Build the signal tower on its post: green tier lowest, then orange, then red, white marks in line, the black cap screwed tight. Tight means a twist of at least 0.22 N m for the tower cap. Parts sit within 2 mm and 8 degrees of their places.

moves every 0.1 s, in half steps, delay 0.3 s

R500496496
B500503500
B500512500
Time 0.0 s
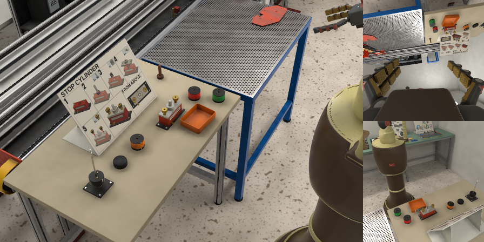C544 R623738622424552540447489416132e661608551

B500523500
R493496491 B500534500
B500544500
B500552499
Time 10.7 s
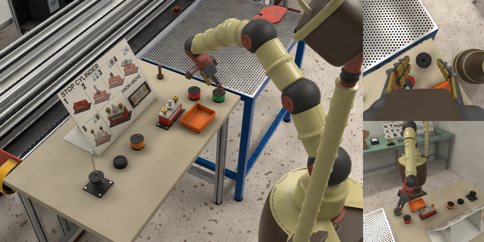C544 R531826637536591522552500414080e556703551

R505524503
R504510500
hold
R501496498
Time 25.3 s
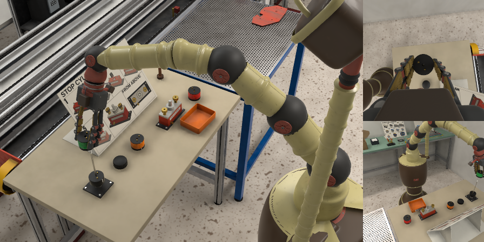C544 R415779516478591464417502556055e528694505

R504520500
R503514499
R503510499
R504510500
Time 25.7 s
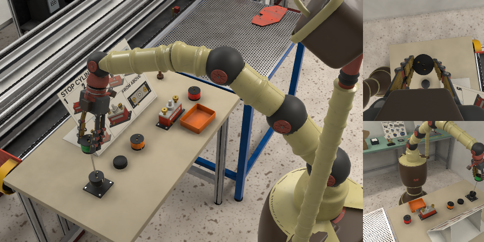C544 R416786518478591465417502556055e527696506

R504504500
hold
hold
R503510499
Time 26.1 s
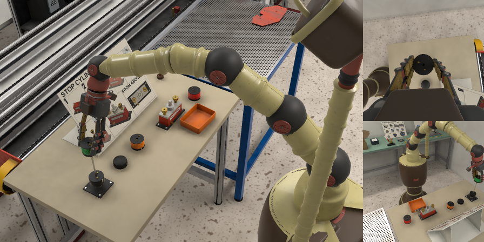C544 R415789518478591465417502556055e527697507

R503528499
R503548499
R502558501
R503566502
R504570500
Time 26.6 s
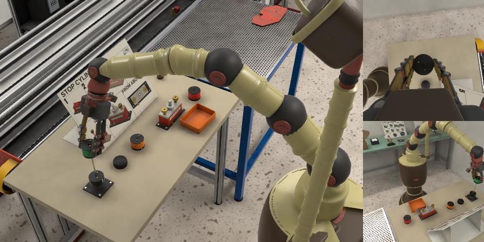C544 R416792518479591465417502556055e526698507

R503570499
R503568499
R503554499
R503540499
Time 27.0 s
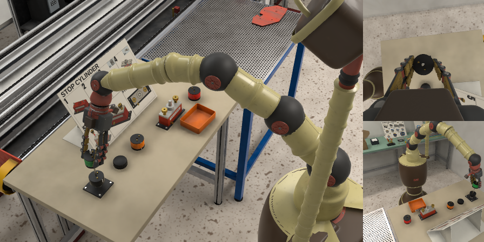C544 R416804518478591465417502556055e523703508

R502524501
R503516502
R503512502
R502510501
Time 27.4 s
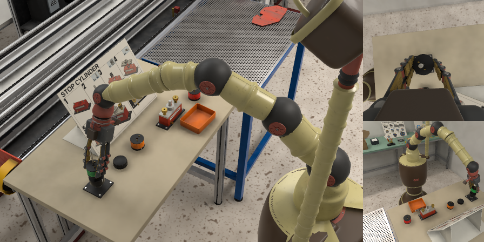C544 R416819518478591465417502556055e519708509

R502506501
hold
hold
R503498499500500500525
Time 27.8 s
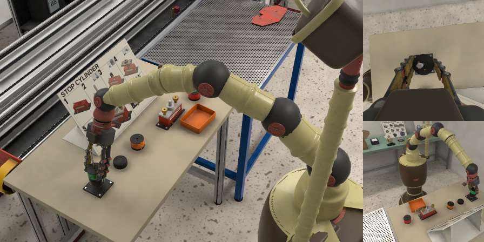C544 R416823518479591465417502556055e518710510

hold
hold
hold
R502496501
hold
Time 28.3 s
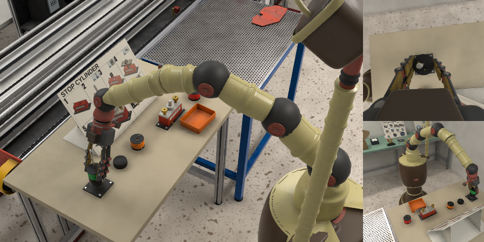C544 R416823518479591465417502556055e518710510

hold
R505496499
hold
hold
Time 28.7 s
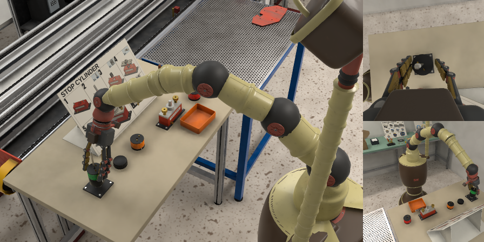C544 R415823518479591465417502556073e518710510

hold
R507480504
R512464512
R516444521502504501500
